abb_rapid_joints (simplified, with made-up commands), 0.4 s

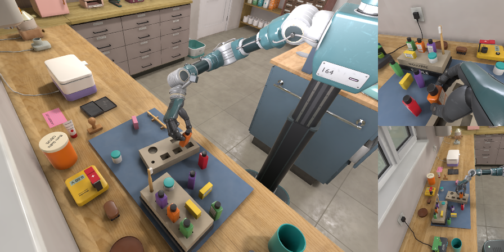R joints -18 51 17 99 94 -52 2, 454 -337 134, 7 68 -73, 100 -9 2, 29, tips 15 24 124, 24 67 126, 6 67 125, -10 42 56, -22 42 51. Torso joints 857. Camera 880 -25 696, -59 -41 -70, -61 79 6
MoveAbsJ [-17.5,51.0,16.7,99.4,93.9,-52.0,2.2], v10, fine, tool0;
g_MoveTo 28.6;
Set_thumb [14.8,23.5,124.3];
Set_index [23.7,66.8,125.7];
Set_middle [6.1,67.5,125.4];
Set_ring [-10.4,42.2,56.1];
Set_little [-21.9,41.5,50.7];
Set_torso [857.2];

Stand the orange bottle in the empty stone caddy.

MoveAbsJ [-15.3,44.1,18.5,92.5,97.0,-47.5,3.5], v100, fine, tool0;
g_MoveTo 14.1;
Set_thumb [16.8,38.4,120.6];
Set_index [22.6,58.0,123.6];
Set_middle [5.8,61.0,123.3];
Set_ring [-10.6,42.4,55.8];
Set_little [-21.5,41.5,50.6];
